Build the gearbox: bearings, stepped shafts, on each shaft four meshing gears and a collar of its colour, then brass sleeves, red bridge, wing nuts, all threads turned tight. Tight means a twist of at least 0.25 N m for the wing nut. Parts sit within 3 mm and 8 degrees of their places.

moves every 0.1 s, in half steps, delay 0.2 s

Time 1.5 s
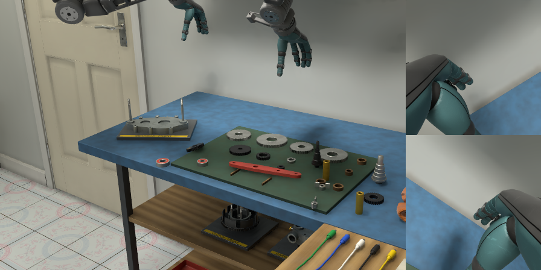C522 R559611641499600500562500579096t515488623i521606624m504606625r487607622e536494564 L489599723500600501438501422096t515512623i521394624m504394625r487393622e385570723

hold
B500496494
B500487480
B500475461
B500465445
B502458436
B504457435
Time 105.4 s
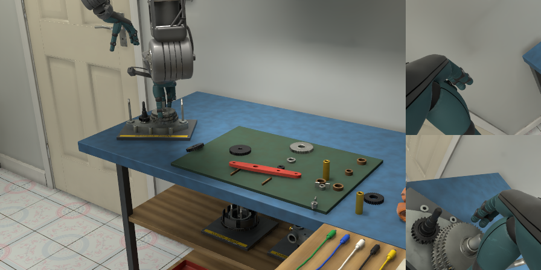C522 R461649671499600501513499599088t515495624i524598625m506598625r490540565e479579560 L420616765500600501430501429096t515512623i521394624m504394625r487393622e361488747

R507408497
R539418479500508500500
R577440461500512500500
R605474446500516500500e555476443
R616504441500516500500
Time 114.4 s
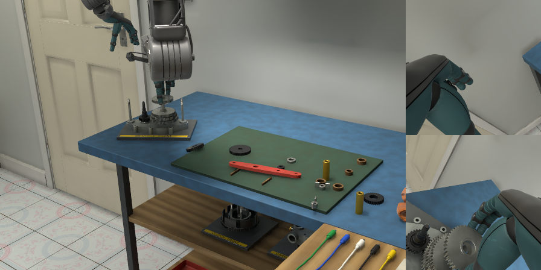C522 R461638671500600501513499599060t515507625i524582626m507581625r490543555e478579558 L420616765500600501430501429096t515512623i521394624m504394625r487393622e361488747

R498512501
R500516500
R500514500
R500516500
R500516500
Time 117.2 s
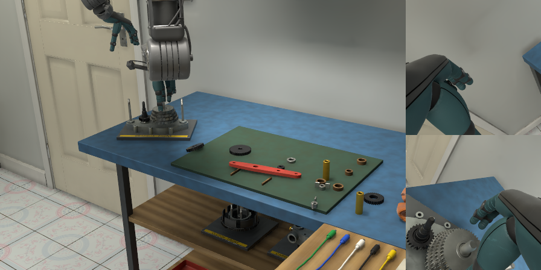C522 R461643671501600502513498599079t515499625i524594626m507594625r490540566e477579559 L420616765500600501430501429096t515512623i521394624m504394625r487393622e361488747

hold
R500496500
hold
hold
R509474491500510500500t500511500i499489500m500489500e500498491
R525452477500520500500e494494474
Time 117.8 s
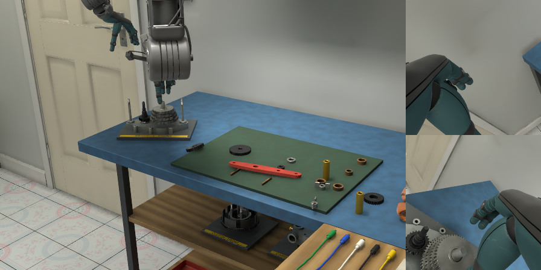C522 R461637671501600502513498599079t515499625i524594626m507594625r490540566e477579557 L420616765500600501430501429096t515512623i521394624m504394625r487393622e361488747

R551452449500530500500t500504500i500501500m500499500
R577472424500536500500t500506500i500499500m500497500
R591492408497540499500t500502500i500498500
R594506404497542499500t500507500m500494500
R591512408500542500500t501516498i500491499m499490498r500500497
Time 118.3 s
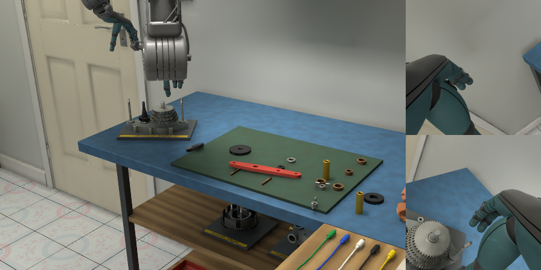C522 R473628660500600502534498594062t515509625i524587626m507586625r490540566e476576548 L420616765500600501430501429096t515512623i521394624m504394625r487393622e361488747

R593512407500542500500t500502500i500499500m500498500r500500501e508456428
R595512406499540498500t499495500i500501500m500502500r500500501e509456436
R593512407499540498500e506456442
R590514406499542498500e502456448
R593512407499542498500t500498500
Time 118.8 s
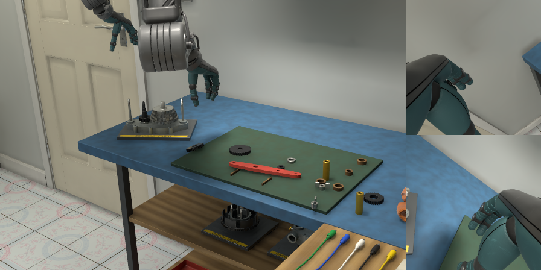C522 R497631636500600501565499576053t515514625i523582626m506581625r490540566e478565529 L420616765500600501430501429096t515512623i521394624m504394625r487393622e361488747

R596512408499542498500
R593512407500540500500
R592514405500540500500
R593512407499542498500e505474478
R593512407497542499500
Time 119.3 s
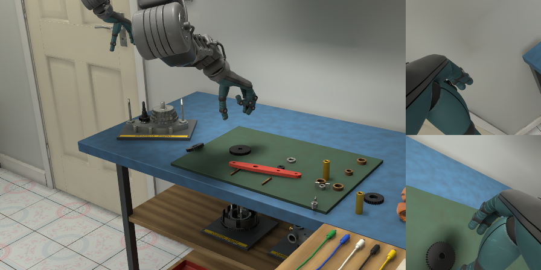C522 R518634615500600501586499551057t515511625i523583626m506583625r490540566e478555517 L420616765500600501430501429096t515512623i521394624m504394625r487393622e361488747

R593512407497542499500
R592514405500540500500
R593512407500540500500e508492494
R593512407500542500500e514496498
R596510408499542498500e517502503
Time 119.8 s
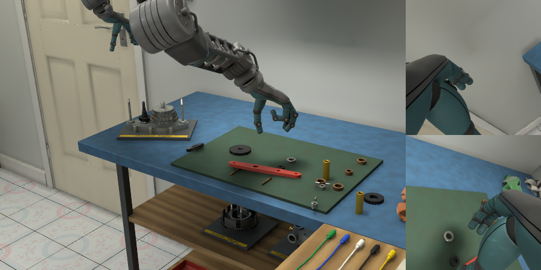C522 R543638589500600500599500514057t515511625i523583626m506583625r490540566e479549513 L420616765500600501430501429096t515512623i521394624m504394625r487393622e361488747

R591512408499542498500e517508508
R593512407498540501500
R593512407498540501500
R595510406500540500500e533516518
R591514408500542500500e537518522
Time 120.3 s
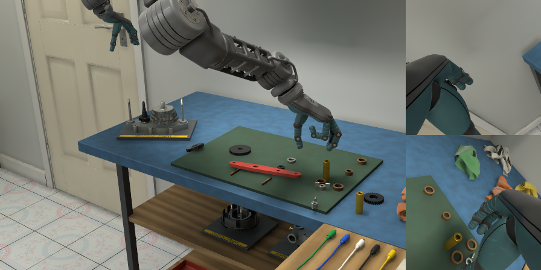C522 R567641565500600500598500478057t515511625i523583626m506583625r490540566e484550513 L420616765500600501430501429096t515512623i521394624m504394625r487393622e361488747

R591518408499542498500e543522530
R580538422499540498500e543534544
R563558437499534498500
R535566466498522501500
R512558488498510501500
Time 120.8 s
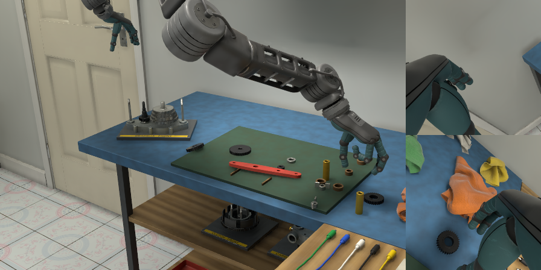C522 R589647543500600500584500445057t515511625i523583626m506583625r490540566e494555520 L420616765500600501430501429096t515512623i521394624m504394625r487393622e361488747

R500536500
hold
R500500500499500498500
hold
hold
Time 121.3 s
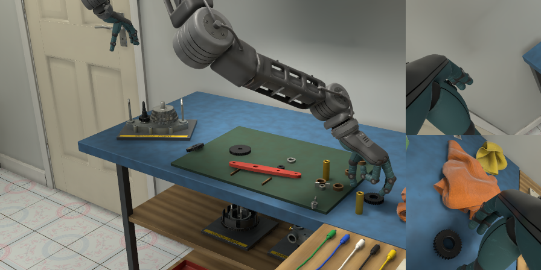C522 R592657540499600500580500439057t515511625i523583626m506583625r490540566e498562529 L420616765500600501430501429096t515512623i521394624m504394625r487393622e361488747

R513516509
R526530518501500497500
R526536521
R515532513
R504530505
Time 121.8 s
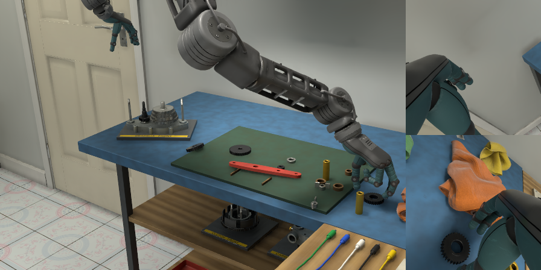C522 R595661542501600500579500439057t515511625i523583626m506583625r490540566e500564533 L420616765500600501430501429096t515512623i521394624m504394625r487393622e361488747

R504526503
R500518500
hold
hold
Rt502505500i500498500m500498500
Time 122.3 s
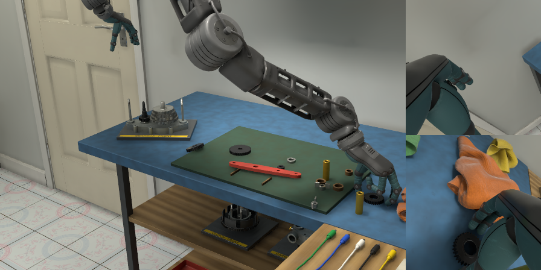C522 R597666543501600500580500439059t514509624i523583626m506583625r490540566e504566539 L420616765500600501430501429096t515512623i521394624m504394625r487393622e361488747

Rt502511499i500495499m500495499r500500497
Rt502520498i500491499m500491499
Rt503528496i499487499m500488498r500500497
Rt503528495i499488499m499488498r500500497
Rt502523495i499488498m499488498
Ri499488498m500488498r500500497
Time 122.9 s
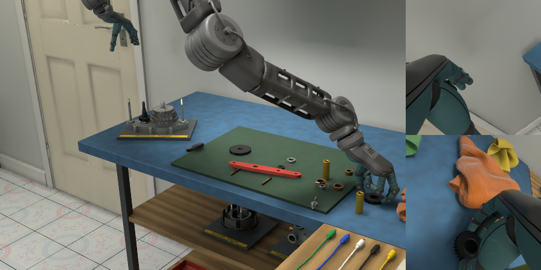C522 R597666544501600501580500439039t515521624i523574625m506575624r490540563e504566539 L420616765500600501430501429096t515512623i521394624m504394625r487393622e361488747

Rt502523494i499487498m500488497r500500497
Rt502524494m500488497
R495502498r500501497
R496478500
R494446501
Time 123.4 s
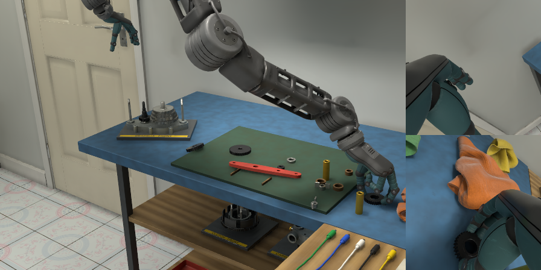C522 R597666543501600501580500439037t515520624i524573625m506573625r490540559e504566539 L420616765500600501430501429096t515512623i521394624m504394625r487393622e361488747

R495414504499494498500m500488496r500501499e479464437
R485404511500484500500
R455416537500474500500
R424438565501466502500
R404462583501462502500e449466449
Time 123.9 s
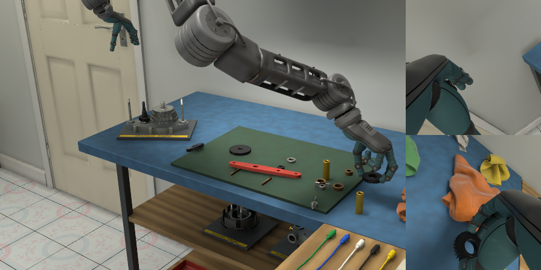C522 R594649545501600500583499445037t515520624i524573625m506573625r490542556e499560528 L420616765500600501430501429096t515512623i521394624m504394625r487393622e361488747

R400478587500460500500e453472462
R399486586500460500500e458478471
R397490586501460502500e461482479
R397488586501462502500e465484483
R399488586501462502500e470488488
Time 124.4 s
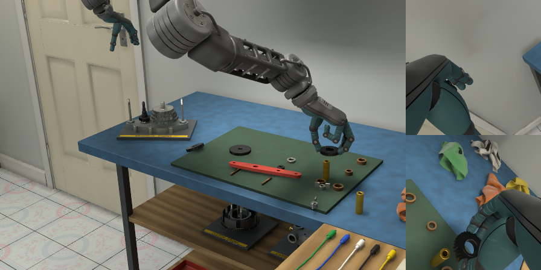C522 R571641565501600500597499475037t515520624i524573625m506573625r490542556e487552516 L420616765500600501430501429096t515512623i521394624m504394625r487393622e361488747

R399490586500462500500e475492490
R399490586502462499500e479494492
R399488586503462501500
R399488586501460502500
R399488586501460502500
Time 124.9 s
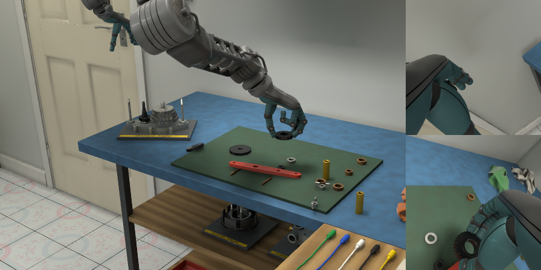C522 R545638587501600501600498508037t515520624i524573625m506573625r490542556e480550513 L420616765500600501430501429096t515512623i521394624m504394625r487393622e361488747

R399488586500462500500e489512510
R400488587500462500500
R400488587501462502500
R399488586501462502500
R398490584501462502500t501525493r500501499e491528527
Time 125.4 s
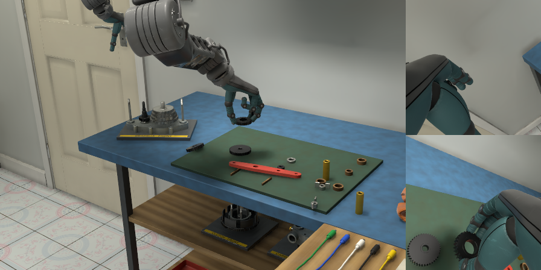C522 R519635609501600501591499541037t515520624i524573625m506573625r490542556e476552515 L420616765500600501430501429096t515512623i521394624m504394625r487393622e361488747

R399488586501460502500e493532532
R399488586501460502500e493536537
R399488586501462502500e489538543
R399490586501462502500
R400488587501462502500
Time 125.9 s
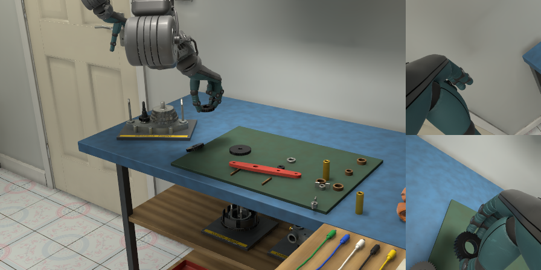C522 R494632630500600501573499569037t514521624i524573625m506573625r490543555e472560523 L420616765500600501430501429096t515512623i521394624m504394625r487393622e361488747

R399488586501460502500
R399488586501462502500
R399488586500462500500e490538571
R397486586501462502500
R401490585501460502500
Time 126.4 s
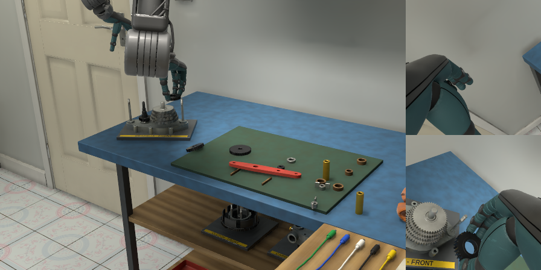C522 R468629652499600501546499589037t514521624i524573625m506573625r490543555e468570538 L420616765500600501430501429096t515512623i521394624m504394625r487393622e361488747

R407508579501462502500
R420530569501466502500
R451546541501476502500
R481552516501488502500
R499536498
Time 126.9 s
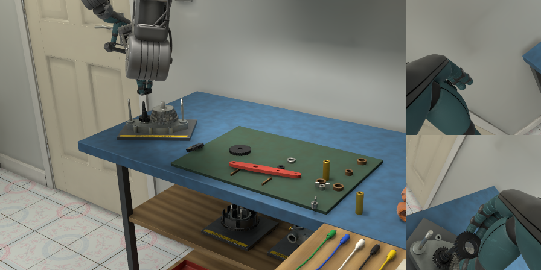C522 R447630671499600501518499598037t514521624i524573625m506573625r490543555e465578558 L420616765500600501430501429096t515512623i521394624m504394625r487393622e361488747

R502516499
hold
R502500499
hold
R502500499500504500500
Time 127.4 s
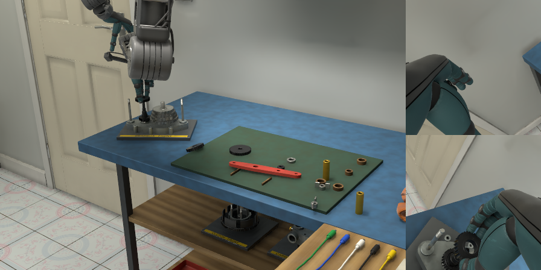C522 R444638673499600501513499599037t514521624i524573625m506573625r490543555e466579561 L420616765500600501430501429096t515512623i521394624m504394625r487393622e361488747

R502502499501508497500
R500512500501510497500
R500532500
R500546500
R500546500
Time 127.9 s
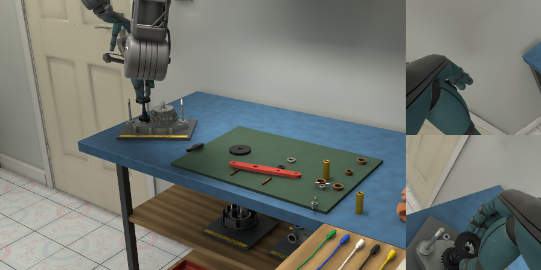C522 R444639672500600502518498598037t514521624i524573625m506573625r490543555e464578560 L420616765500600501430501429096t515512623i521394624m504394625r487393622e361488747

R498536501t503524494i498488497m500487496
R501526502
R503522501e507502506
R500520500e507502506
R499516498
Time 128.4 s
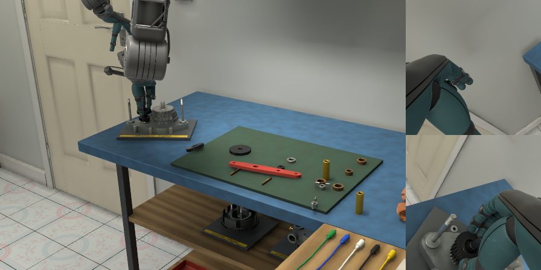C522 R444649673500600502518498598037t515520624i523573625m506573625r490543555e464579562 L420616765500600501430501429096t515512623i521394624m504394625r487393622e361488747

hold
R500502500
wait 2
Rt501519496i499491498m500490497
Rt500506499i500497499m500497499
Rt500499500i500501500m500501500
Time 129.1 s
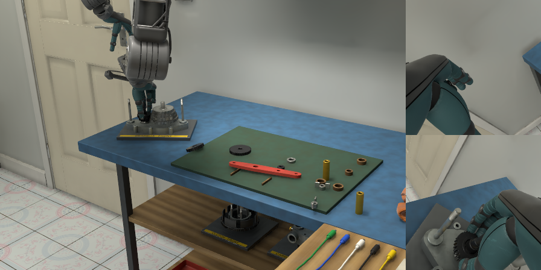C522 R444652673500600502518498598037t515520624i523573625m506573625r490543555e464579563 L420616765500600501430501429096t515512623i521394624m504394625r487393622e361488747

Rt500497500i500503500m500503500
Rt500496500i500505500m500505500
Rt500486500i500514500m500514500r500498505
Rt501489500i500511500m500511500r500497506
Rr500497507
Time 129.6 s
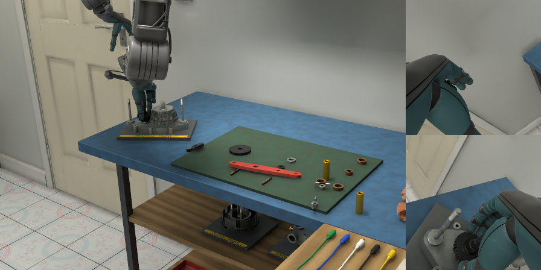C522 R444651673500600502518498598044t514517624i523576625m506576625r490543555e464579563 L420616765500600501430501429096t515512623i521394624m504394625r487393622e361488747

Rt500499500m500501500r500499506
hold
Rr500501503
hold
R500496500r500500501
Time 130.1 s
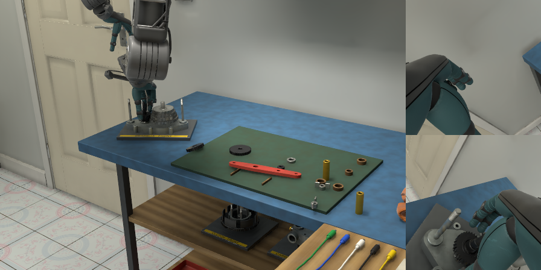C522 R444651673500600502518498598065t515507624i523587625m506587625r490540564e464579563 L420616765500600501430501429096t515512623i521394624m504394625r487393622e361488747

R500470500
R500442500
R500418500
R499410498
R506404493496502497500
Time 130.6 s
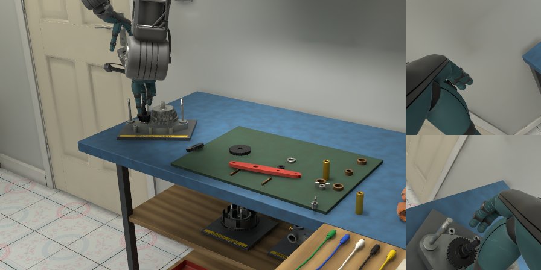C522 R444644673500600502518498598065t515507624i523587625m506587625r490540566e464579562 L420616765500600501430501429096t515512623i521394624m504394625r487393622e361488747

R518410482495502494500
R546444456492504488500e517494465
R572486428488506484500e536490445
R589522411486506480500
R591536412487506482500
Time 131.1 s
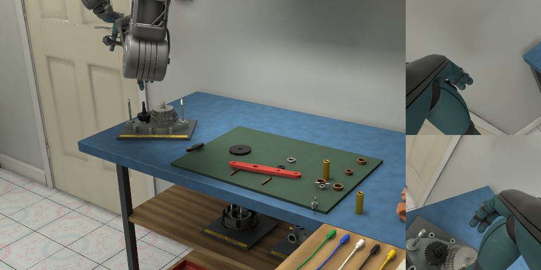C522 R450625667505600498520501598065t515507624i523587625m506587625r490540566e464577556 L420616765500600501430501429096t515512623i521394624m504394625r487393622e361488747

R588544414487506482500
R588546414485506483500
R586550415485506483500
R586552419485506483500
R573564430485506483500e534482473
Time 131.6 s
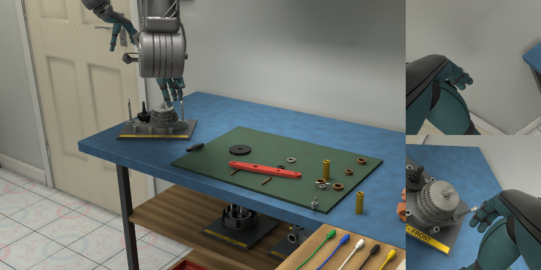C522 R473634644520597486526509596065t515507624i523587625m506587625r490540566e475572540 L420616765500600501430501429096t515512623i521394624m504394625r487393622e361488747

R558576444486504485500e522494490
R534576468490504489500e507504506
R512562488e495510513
R498534501
R498514501
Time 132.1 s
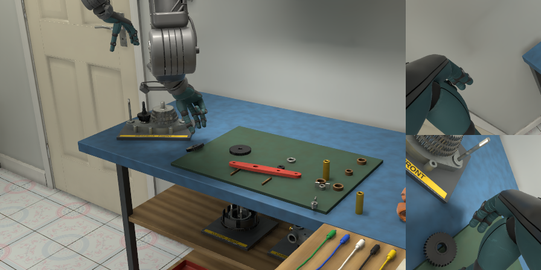C522 R488651629530592475531516594065t515507624i523587625m506587625r490540566e481569535 L420616765500600501430501429096t515512623i521394624m504394625r487393622e361488747

R500502500
hold
hold
R490516498503498501500
R480532494504498500500
R480540492
